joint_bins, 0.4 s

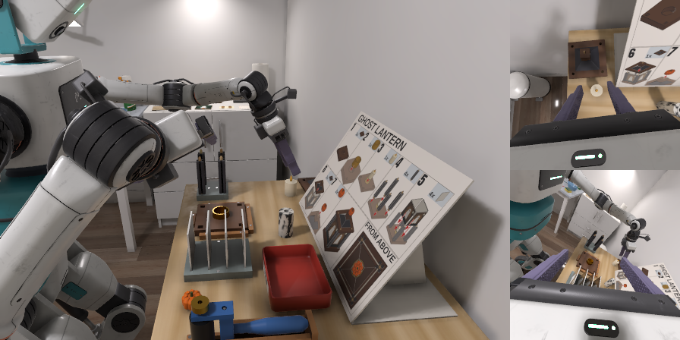R joints 6 57 32 120 -52 92 -65, 338 -244 267, 18 90 -40, 91 0 41, 128. L joints 79 12 -69 69 -127 86 50, 659 65 92, 44 -1 -90, -2 -100 0, 60. Torso joints 291. Camera 353 -786 469, 21 89 -40, 97 -23 0

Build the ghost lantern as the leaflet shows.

128 128 128 128 128 128 128 255 117 128 122 128 121 117 132 119 128
